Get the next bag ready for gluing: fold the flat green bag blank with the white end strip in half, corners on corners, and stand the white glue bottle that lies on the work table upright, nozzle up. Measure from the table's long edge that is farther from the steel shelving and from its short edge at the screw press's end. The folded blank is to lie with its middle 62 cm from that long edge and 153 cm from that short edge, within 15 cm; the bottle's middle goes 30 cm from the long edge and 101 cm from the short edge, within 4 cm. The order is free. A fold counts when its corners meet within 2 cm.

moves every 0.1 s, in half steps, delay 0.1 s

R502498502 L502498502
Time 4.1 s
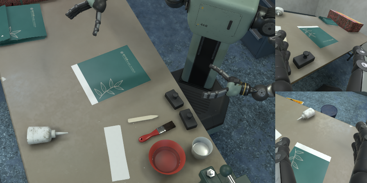C557 R449768516445550433419488558126t500425645i523574647m500574647r477574647e515726635 L596804469405507531528474592126t500576645i523426647m500426647r477426647e722823491

R502502502 L502504502
R502514502e500516500 L502514502e500516500
R502528502e500532500 L500528502e500532498
R502540502e500542500 L500542500e500542500
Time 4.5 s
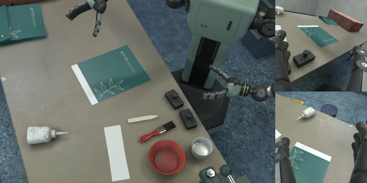C557 R449771516445550433419488557126t500425645i523574647m500574647r477574647e515730635 L596808469405507531528473592126t500576645i523426647m500426647r477426647e722826491

R500548502e498544500 L502550500e500542504
R502550502e496544500 L502550502e500544504
R502542502e498542500 L500540504e500542502
R502536502e500540500 L502536502e500540500
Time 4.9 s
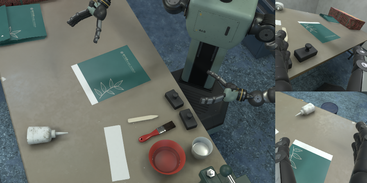C557 R449782516445550433419488557126t500425645i523574647m500574647r477574647e514739635 L596818469405507531528474592126t500576645i523426647m500426647r477426647e722835491

R502536502e500540500 L502536500e500540498
R502536502e500540500 L502538500e500540498
R500538502e500540500 L500540502e500540500
R500538502e500540500 L502538502e500540500
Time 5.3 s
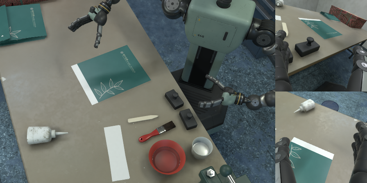C557 R449792516445550433419488557126t500425645i523574647m500574647r477574647e514748635 L596828469405507531528474592126t500576645i523426647m500426647r477426647e722844491

R502534502e500538500 L502534502e500540498
R502524502e502534498 L502526502e500538496
R502510502e502520498 L500512502e500522496
Re500506500
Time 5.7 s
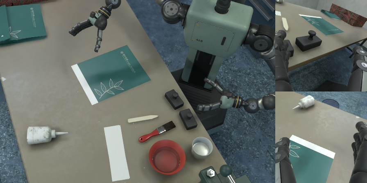C557 R449796516445550433419488557126t500425645i523574647m500574647r477574647e515755635 L596833469405507531528473592126t500576645i523426647m500426647r477426647e722852491

hold
hold
hold
R492510467500504498500t500501500i500499500m500499500r500499500
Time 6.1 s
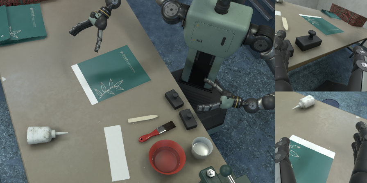C557 R449796516445550433419488558126t500425645i523574647m500574647r477574647e515755635 L596833469405507531528474592126t500576645i523426647m500426647r477426647e722851491

R482520432498508498500t500502500
R473528411498510496500t500506502i500497501m500497501r500497501
R472526405498512496500t500501500i500499500m500499500r500499500
R474526402500512498500 L502498502
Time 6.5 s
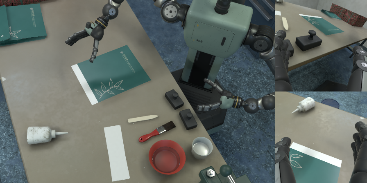C557 R443802498442551437423490563126t500428646i523572647m500572647r477572647e496754618 L596833469405507531528473592126t500576645i523426647m500426647r477426647e722851491

R476526404498512498500t500498499e406554390
R481522422498510498500e419578409
R483518442498510498500e443562426
R484512452498508498500e472512437 L502498502
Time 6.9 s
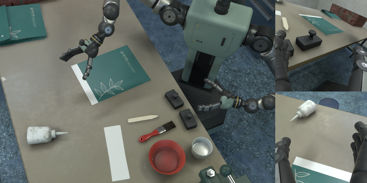C557 R438808481438552442429492570126t500426645i523572647m500572647r477572647e480766598 L596833469405507531528474592126t500576645i523426647m500426647r477426647e722851491

R488512447498506498500e494468434
R488516435498506498500e504444419
R487520427498508498500e509442404
R482522420498508496500e513450392
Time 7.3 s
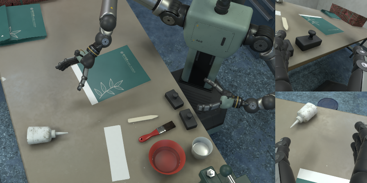C557 R433812468435553446433494574126t500426645i523572647m500572647r477572647e480756580 L596833469405507531528474592126t500576645i523426647m500426647r477426647e722851491

R479526408498510496500e517464375
R476528398498510496500e520478363
R477530396498512496500e524496362
R476530400498512496500
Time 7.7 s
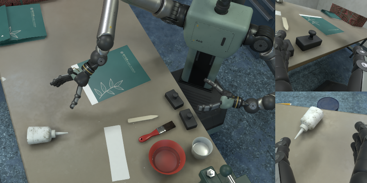C557 R427818447432554451440497580126t500426645i523572647m500572647r477572647e484751552 L596833469405507531528474592126t500576645i523426647m500426647r477426647e722851491

R476528400498510496500
R479524406498510496500e527548386
R483520424498508496500e521554405
R488514451498506498500e520538435
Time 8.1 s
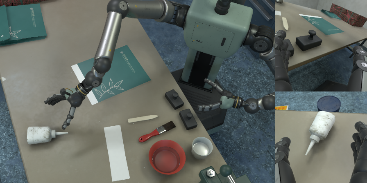C557 R421825428430556456447500585126t500426645i523572647m500572647r477572647e489760528 L596833469405507531528473592126t500576645i523426647m500426647r477426647e722851491

R497502476498502500500
R502496496
hold
hold
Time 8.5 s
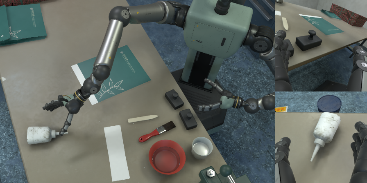C557 R421825424429556457448500585126t500426645i523572647m500572647r477572647e491762525 L596833469405507531528474592126t500576645i523426647m500426647r477426647e722851491

R500498502
hold
R500494504
hold
hold
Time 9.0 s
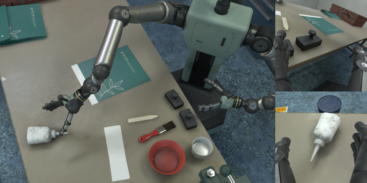C557 R420825425429556457448500585126t500426645i523572647m500572647r477572647e491761525 L596833469405507531528474592126t500576645i523426647m500426647r477426647e722851491

R500498502
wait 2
R500494502
R497486504496500502500
R491472507493500507500
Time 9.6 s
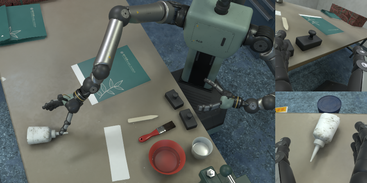C557 R420824425429555456448501585126t500426645i523572647m500572647r477572647e490761526 L596833469405507531528474592126t500576645i523426647m500426647r477426647e722851491

R485458512491498509500
R482446514487496510500
R478436519481496512500e491474539
R479430527480498515500e492470547
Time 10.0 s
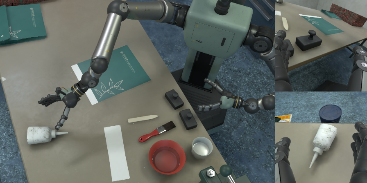C557 R416813427426545450446505584126t500426645i523572647m500572647r477572647e488756533 L596833469405507531528474592126t500576645i523426647m500426647r477426647e722851491

R482422532476498515500e487474556
R485418540471498513500e484476566
R490420548467498512500e485478574
R498424553465498510500e487484578
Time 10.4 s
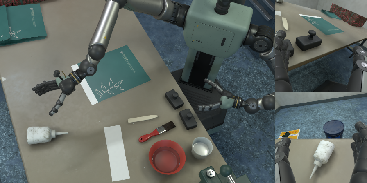C557 R412794437423523441444518580126t500426645i523572647m500572647r477572647e485750548 L596833469405507531528474592126t500576645i523426647m500426647r477426647e722851491

R507428558463498508500e488492582
R516432563461500507500e488498584
R522442564458500503500e487504580
R530450567454500500500e487512580
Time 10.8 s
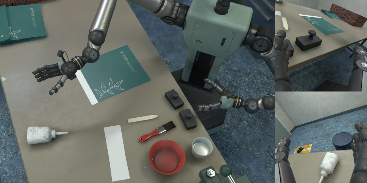C557 R416781448423504437442537573126t500426645i523572647m500572647r477572647e483750567 L596833469405507531528474592126t500576645i523426647m500426647r477426647e722851491

R538456568453500496500e489522576
R544464565455500491500e490528570
R550470561456500489500e491532561
R553476558456502487500e492534551
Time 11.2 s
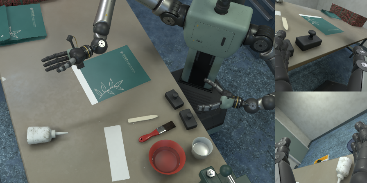C557 R425773462422487439446563555126t500426645i523572647m500572647r477572647e481756584 L596833469405507531528474592126t500576645i523426647m500426647r477426647e722851491

R553484554458502485500e491538543
R552488550462500482500e494534537
R550490544466500482500e495532529
R547492539468500484500e494530519
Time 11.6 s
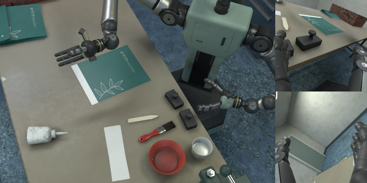C557 R437770473420480444456583534126t500426645i523572647m500572647r477572647e479764594 L596833469405507531528474592126t500576645i523426647m500426647r477426647e722851491

R540496531474500485500
R533498526480498486500
R529496521483498490500
R522496515487500493500
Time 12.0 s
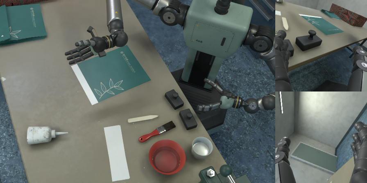C557 R445770479418479447465592517126t500426645i523572647m500572647r477572647e479769597 L596833469405507531528474592126t500576645i523426647m500426647r477426647e722851491

R513498507494500497500
R504498503498500498500
hold
hold
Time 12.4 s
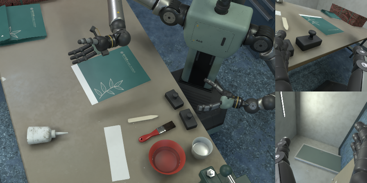C557 R446770479418480447467593516126t500426645i523572647m500572647r477572647e478769597 L596833469405507531528474592126t500576645i523426647m500426647r477426647e722851491

hold
R502498502
hold
R500498502
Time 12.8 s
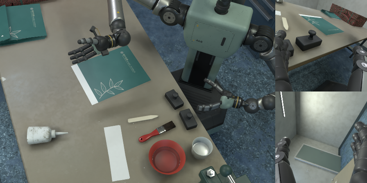C557 R446770479418479447467593516126t500426645i523572647m500572647r477572647e479768597 L596833469405507531528474592126t500576645i523426647m500426647r477426647e722851491

R494498503502502500500
R483500506502504500500
R467504510504508502500e492522501
R455508513508510501500e495530505
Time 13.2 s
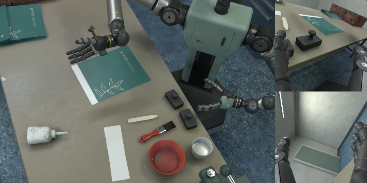C557 R442771480416480450467592519126t500426645i523572647m500572647r477572647e478773597 L596833469405507531528474592126t500576645i523426647m500426647r477426647e722851491

R443512515510512499500e495538505
R435516516512514499500e494542499
R429528513514516498500e489550491
R425536511518516496500e489558489
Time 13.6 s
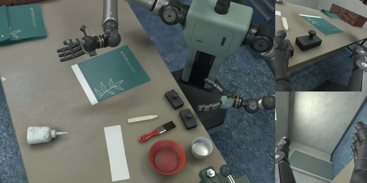C557 R428776483411485457470590530126t500426645i523572647m500572647r477572647e476781598 L596833469405507531528474592126t500576645i523426647m500426647r477426647e722851491

R420546508521516493500e488562483
R423552499523514493500e487562473
R428566488527512491500e486566463
R437572477531508488500e487564455
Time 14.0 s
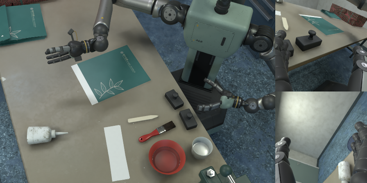C557 R409791481406500465481583552126t500426645i523572647m500572647r477572647e473795593 L596833469405507531528474592126t500576645i523426647m500426647r477426647e722851491

R448574466533502486500e492556447
R460572452535498486500e494548432
R475574439537496486500e493538422
R489566427537492488500e496530416
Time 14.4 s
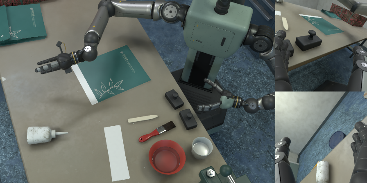C557 R401806471407516466487570570126t500426645i523572647m500572647r477572647e471805579 L596833469405507531528474592126t500576645i523426647m500426647r477426647e722852491

R502560419539486487500e501522411
R512548416539484489500e501510411
R524534415537482492500e505496409
R532520418537480493500e513488408
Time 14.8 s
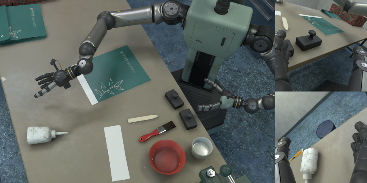C557 R403818452413534463482548586126t500426645i523572647m500572647r477572647e472807559 L596833469405507531528473592126t500576645i523426647m500426647r477426647e722851491

R537506423536480496500e514480414
R538496431534480498500e517468419
R539488437532480500500e519464425
R538480447529482503500e518464435
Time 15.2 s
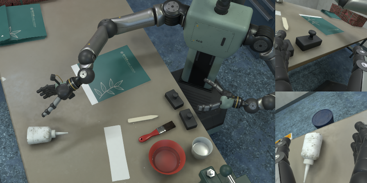C557 R411818436420545461469524592126t500426645i523572647m500572647r477572647e475801542 L596833469405507531528473592126t500576645i523426647m500426647r477426647e722851491

R537476457527484503500e521464443
R532472466523488503500e522466449
R527472473518490502500e521466455
R522476481516492502500e520472465
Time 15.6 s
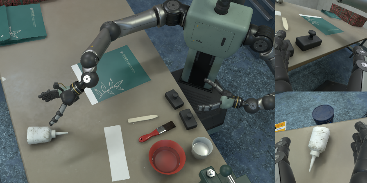C557 R418812427423550462458505591126t500426645i523572647m500572647r477572647e479794532 L596833469405507531528474592126t500576645i523426647m500426647r477426647e722851491

R519478488512494503500e515478472
R511486495508496501500e510486481
R506492497e507492489
hold
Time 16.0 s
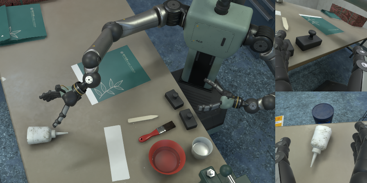C557 R420810425423552462456500590126t500426645i523572647m500572647r477572647e481790528 L596833469405507531528474592126t500576645i523426647m500426647r477426647e722851491

R502496502
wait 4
R502498502
R504498502
hold
R502498502
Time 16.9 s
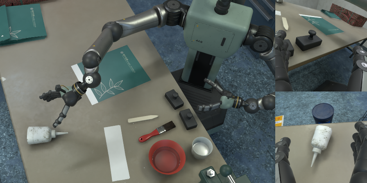C557 R420810425423552462456500590126t500426645i523572647m500572647r477572647e481790528 L596833469405507531528474592126t500576645i523426647m500426647r477426647e722851491

hold
hold
R494518497t500502500i500499500m500499500r500499500
R482548488502498498500t500507502i500497501m500497501r500497501
R476570481t500501500i500499500m500499500r500499500
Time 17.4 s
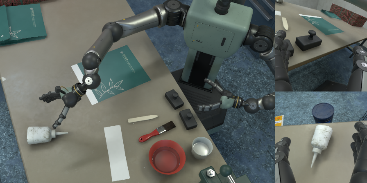C557 R418815424424553462456500590125t500428645i523571647m500571647r477571647e482791527 L596833469405507531528474592126t500576645i523426647m500426647r477426647e722851491

R473578479502500496500t500503501i500499500m500499500r500499500
R473578479502500496500t500510502i500495501m500495501r500495501
R475574479502500498500t500500499i500500499m500500499r500500499e526508461
R476560485502500498500t500502500i500499500m500499500r500499500e527500458
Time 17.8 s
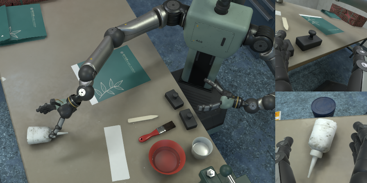C557 R412832419425555463456500590115t500434647i523567648m500567648r477567648e485795521 L596833469405507531528474592126t500576645i523426647m500426647r477426647e722851491

R480540488t500495498i500502499m500502499r500502499e528502464
R483534492e528502464
R483530492
R481526490
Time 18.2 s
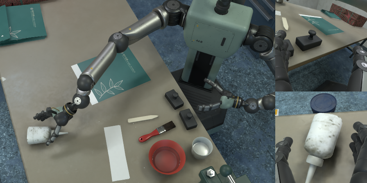C557 R407841416426556463456500590121t500430645i523569647m500569647r477569647e491795514 L596833469405507531528474592126t500576645i523426647m500426647r477426647e722851491

R481528490
R489520495
hold
hold
